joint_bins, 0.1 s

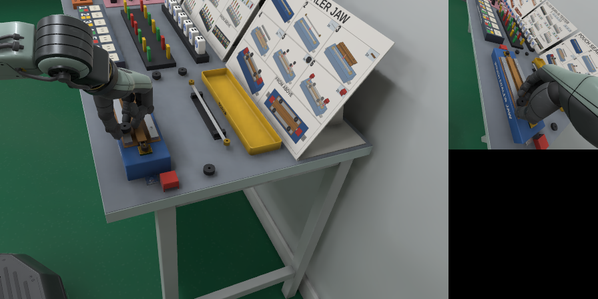R joints 28 4 93 33 -81 -64, 527 -105 878, -1 0 -100, 81 58 -1, 26, tips 19 34 149, 30 79 150, 8 79 150, -13 48 79. Torso joints 791. Base. Camera 375 -690 1361, 42 60 -68, 86 -51 7

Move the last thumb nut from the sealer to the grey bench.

124 122 135 117 141 155 57 128 128 128 128 128 128 128 128 128 128 128 128 128 128 128 128
